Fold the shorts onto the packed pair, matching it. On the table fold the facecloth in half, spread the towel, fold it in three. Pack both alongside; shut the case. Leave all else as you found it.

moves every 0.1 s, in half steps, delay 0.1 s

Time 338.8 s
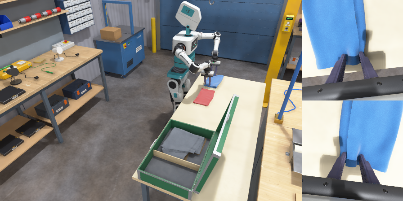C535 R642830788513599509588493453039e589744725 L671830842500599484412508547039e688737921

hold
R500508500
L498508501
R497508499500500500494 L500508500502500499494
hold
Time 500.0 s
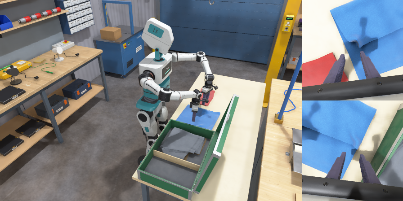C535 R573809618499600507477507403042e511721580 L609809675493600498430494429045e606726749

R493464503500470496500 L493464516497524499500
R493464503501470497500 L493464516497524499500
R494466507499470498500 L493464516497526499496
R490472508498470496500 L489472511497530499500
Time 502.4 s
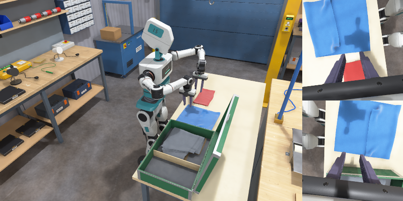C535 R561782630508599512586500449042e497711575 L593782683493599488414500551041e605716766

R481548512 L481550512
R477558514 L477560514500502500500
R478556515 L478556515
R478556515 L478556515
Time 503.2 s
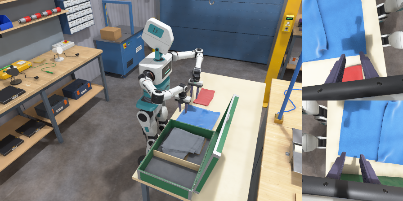C535 R553804636508599512586500449042e497721574 L584805688493599488414500552041e605726768

R478556515 L478556515
R478556515 L480558515e499520503
R479554513 L479556513500502500500e498522496
R486550508 L486552508
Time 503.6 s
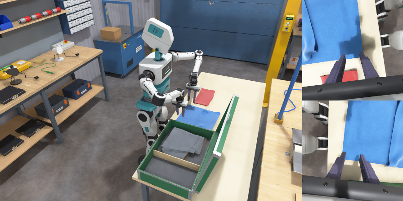C535 R548817639507599512585500448042e499726574 L580817691493599488414500552041e605731769

R494548502 L495548504
R498548501 L498546501
R498544501 L498542501
R500526500500500500500 L500526500
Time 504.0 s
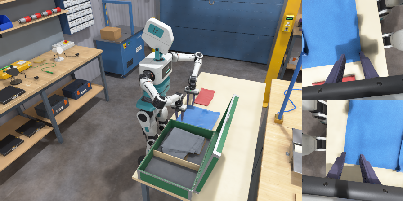C535 R546828640507599512585500448042e500732575 L578828692493599489415500552041e604737768

L500508500
L500500500
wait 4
R500498500
hold
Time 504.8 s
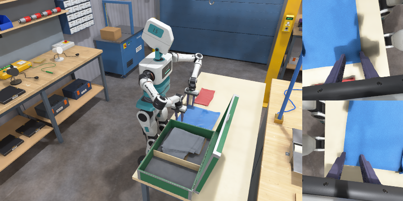C535 R546830640507599512585500448042e501734575 L578830692493599488415500552041e604739768

hold
hold
R502502499 L500502500
R502504499 L500504500
R501506502 L500506500
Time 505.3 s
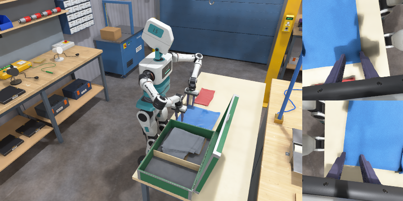C535 R547830639507599512585500448042e501734575 L578830692493599488415500552041e604739768

R499506503 L500506500
R500506500 L499506498
R500506500
L500506500
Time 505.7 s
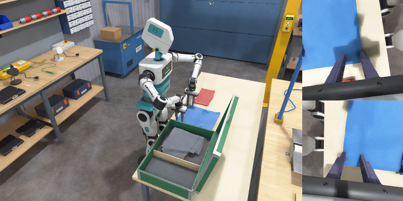C535 R547831640507599512585500448042e501735575 L578831692493599488415500552041e604739768

R500506500
L500504500
R500504500
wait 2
R500504500501500502492 L500506500501500502492
R502504499
R502506499500500500490 L502504499500500500490
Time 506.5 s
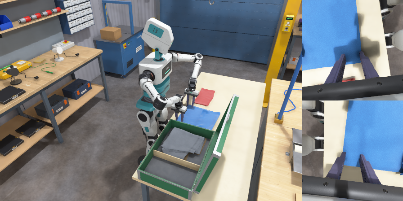C535 R547831640507599512585500448042e501735575 L578831692493599488415500552041e604739768

R504506498
R502504499500500500490 L502506499501500502490
R502504499501500502490 L504506498501500502490
R502506499501500502497 L502506499500500500497
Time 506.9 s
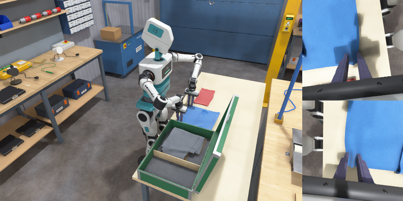C535 R547831639507599512585500448022e502735575 L578831692493599489415500552022e604739767

L504506498
R504504498500500500495 L502506499500500500495
L504506498
R503506497500500500495 L502506499501500502496
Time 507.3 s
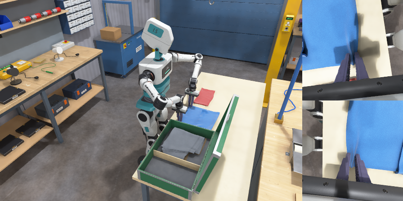C535 R548831639507599512585500448014e502735576 L579831691493599488415500552014e604739767

L504506498
R503504497500500500495 L502506499500500500495
L504506498500500500495
R505506496
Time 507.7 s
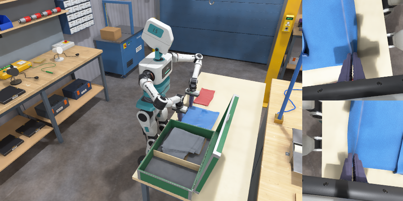C535 R548831639507599512585500448004e502735576 L580831691493599488415500552005e604739767

L502506499
L504508498
L504506498500498500490
L502506499
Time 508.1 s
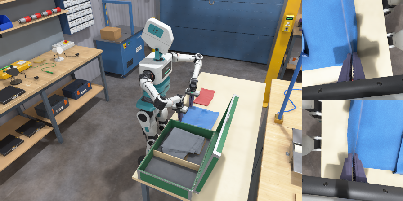C535 R548831639507599512585500448004e502735576 L580831691493599489415500552004e604739767

hold
hold
R507490495 L506492498
R512476493 L509478496
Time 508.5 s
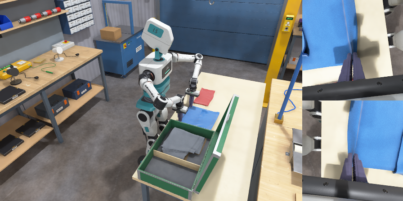C535 R548831639507599512585500448004e502735576 L580831691493599489414500552004e604739767

R512468493500498500500 L510470494498500501500
R510466494 L510468494
R510466494 L510466494
R512468493 L510468494
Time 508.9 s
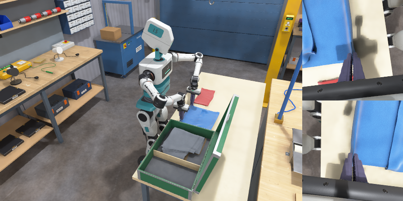C535 R551825637507599512586500449004e501732575 L582825690493599488414500552004e605737768

R516472491503500501500 L516470491501500502500
R518474491503500503500 L519474488502500504500
R520474490502498506500 L519476488503500503500
R519476488502498506500 L519476488503500503500
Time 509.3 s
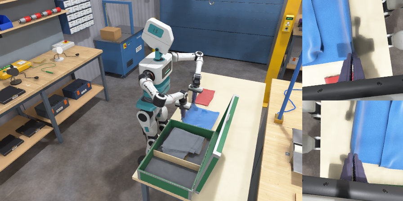C535 R554817635506599513586502449004e501728575 L586818688491599489414498552004e605733767

R520476490503500503500 L520476490502500504500
R519476488502500504500 L520476490502500504500
R519476488502500504500 L519476488502500504500
R521476489502500506500 L519476488502500504500
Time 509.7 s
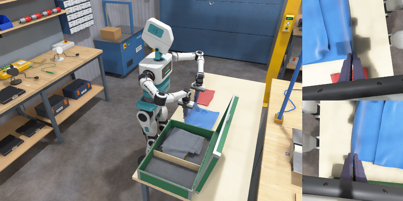C535 R559812633503599515586505449004e502726575 L590812685488599490415495552004e606731765

R524482486502500506500 L524480486502500504500
R530486483502500504500 L530486483503500503500
R532488483503500503500e516492508 L531490481504500505500
R531490481503500503500 L531490481e503492475
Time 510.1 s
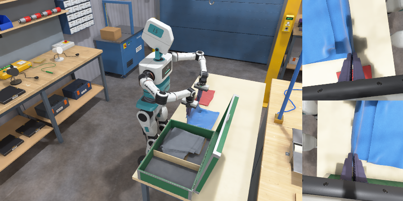C535 R564808629499599517586509449004e504725576 L595808682485599492415491552004e606730762

R531490481502500504500 L531488481502498504500
R531488481502500504500 L532488483502498504500
R532490483502500504500 L532490483502500504500
R529492481502500504500 L531492481502500504500
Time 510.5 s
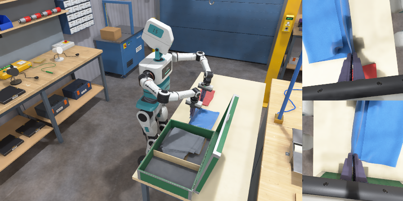C535 R571806625497598518585512449004e508724578 L602806678482598494415488551004e606729756

R529498481 L529498481
R529506481 L530506483
R530512483 L530512483
R530512483 L530512483
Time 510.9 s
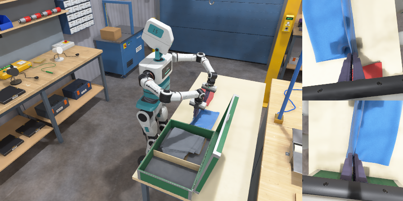C535 R578806621495598519585514450004e512724580 L609806674481598494415486551004e606729751

R530510483500500500500 L527510482
R528510484 L527510482
R527510482 L530510483502500499500
R527512482 L530512483
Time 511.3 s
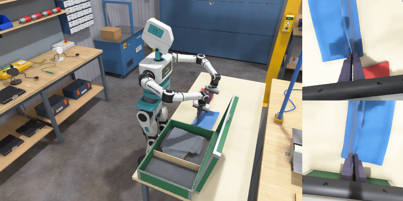C535 R584808617495598519585514450004e516727583 L615808670481598495415486551004e606731745

R528518484499500498500 L528518484499500498500
R526524485498500496500 L526524485498500496500
R526524485498500494500 L524526486498500494500
R526524485496500495500 L524524484496500495500
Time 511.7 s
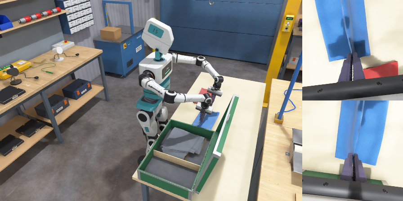C535 R590812614497598519585512450004e520729586 L621813666482598494415488551004e605733739

R526526485 L525526483496500495500
R524528486498500496500 L526526485
R521530487497500493500 L521530487498500494500
R517534489495500493500 L517534489497500493500
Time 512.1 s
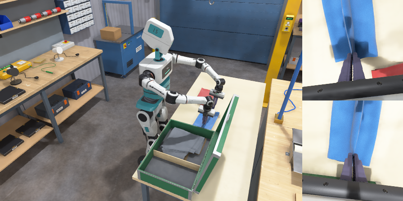C535 R595818610499599517586509449004e523733589 L626818663485599492415491551004e603737734

R516534491495500493500 L516534491497500493500
R516532491497500493500 L516532491495500493500
R508520494 L508520494
R503506497 L504506498
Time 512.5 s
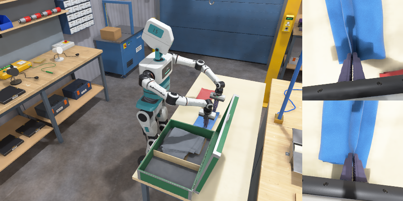C535 R599825609504599514586504449004e524736590 L629826661489599490415496552004e602740732

hold
hold
hold
R500502500497502499500 L502502499498498496500
R501504502497502497512 L503502497498498496512
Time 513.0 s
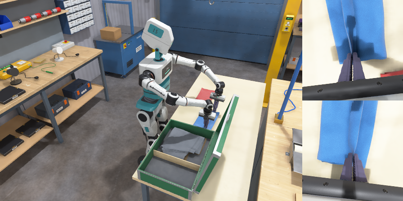C535 R599825608504599514586504449004e524737590 L630826661490599489414497552004e602741732

R506502498496500495500 L507502495498498496500
R510500494498500496522 L510502494498498494522
R514500492499500498500 L512502493
R515500494499500498506 L512500493499500498517
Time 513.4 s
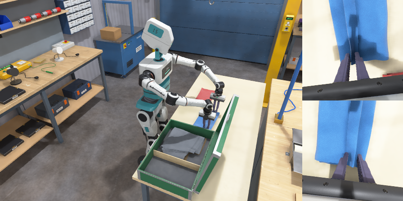C535 R600826608507599512586501448026e524737590 L631826660493599488414500551025e602741732

R516500491 L514500492499500498500
R517500489498500496503 L518498491498500496500
R518500491496500495500 L520498490498500496500
R518500491 L519498488497500497504
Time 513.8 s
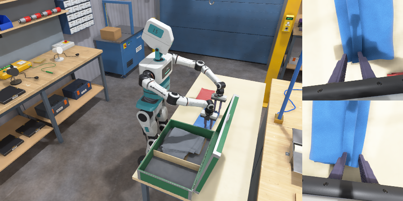C535 R604826606509599511586498448035e526737592 L635826658495599487414502550032e601741730

R520498490498500496500 L517500489496500495500
R517498489498500494500 L518500492498500494500
R515500489 L516500491498500496500
R515500489497500497500 L515500489498500496500
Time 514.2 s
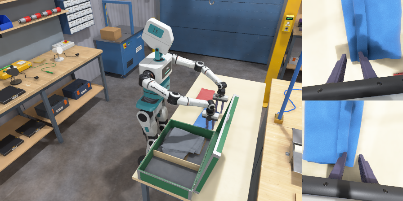C535 R607826603512599509586495449035e528738593 L639826656498599485414505550036e601741727

R517498493496500495500 L516500491498500494500
R518496491498500494500 L517498493498500494500
R516496491498500496500 L516494491498500494500
R514494492498500496500 L515492489
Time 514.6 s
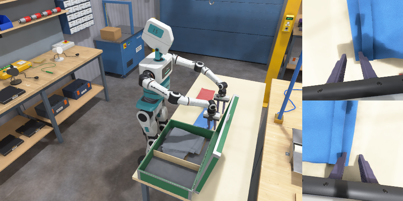C535 R611825601514599507585491449035e529738595 L642825654501599484414509550036e600741725

R510480494 L512480493499500498500
R504466498499500498511 L504466498498500501510
R490458506501500502500 L490458506501500502500
R477456514502500504500e488466481 L476456514502500504500
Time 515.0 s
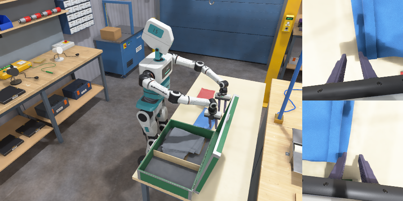C535 R612820601516599507585490449035e529736594 L644820653501599483414510550036e599739724

R472456516502500506500 L470456517502500506500
R470456517503500507500 L471456519502500506500
R471456519505500507500 L470456517505500507500
R472458516504500505500 L472460516
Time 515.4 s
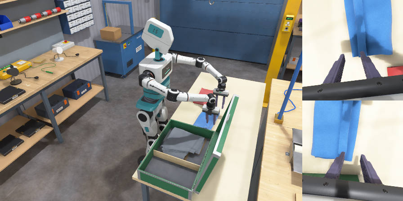C535 R606810604512599509586494449046e526729590 L637810657499599485414506550046e603734732

R482474509 L482474509502500504500
hold
hold
hold
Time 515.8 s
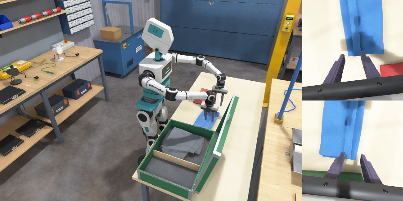C535 R603806606510599510586496449046e523726588 L634806658496599486414504550046e604730735

hold
hold
R483512518502500499472 L478512505498500501472
R469526535 L456526509
R460532540501500497500 L446530511498500501500e505504539
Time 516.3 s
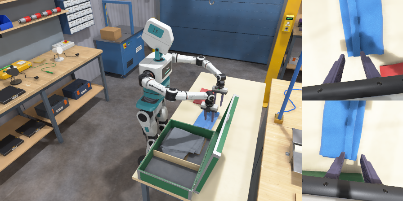C535 R602807607511599510586496449046e522726587 L632807658496599486414504550046e604731736

R462530539503498497500 L446530511496502502500e505504537
R462530539 L447530513496502502500
R465532536502500499500 L451532512496500502500
R477540523502500499500 L470540506
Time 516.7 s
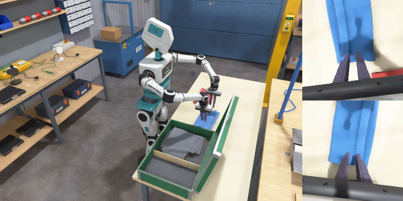C535 R594813616512599512586495449018e517728584 L621813661496599483414505551018e606732744

R492548508 L490548502
R500552500 L497552499
R500548500 L500548500
R500530500 L500530500
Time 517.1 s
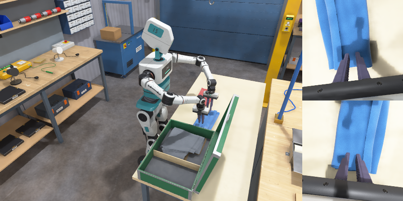C535 R591823619513598512586495449018e517732583 L617823662496598483414505551018e605737745

R500510500
hold
L500500500
hold
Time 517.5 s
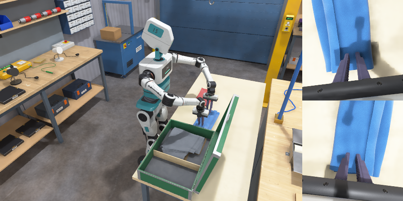C535 R591827619513598512586495449018e517735584 L617827662495598483414505551018e605739744

R502502499 L500502500
R502504499 L500504500
R501506502
R501506502 L500504500
R501506502 L500504500
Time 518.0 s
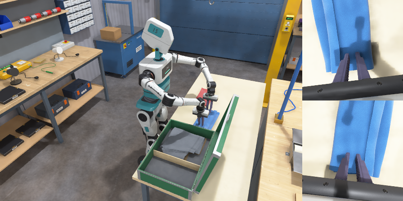C535 R591828619513598512586495449018e518735584 L617827662495598482414505551018e605739744

R501506502 L499506498
R500508500
R500508500
R500508500
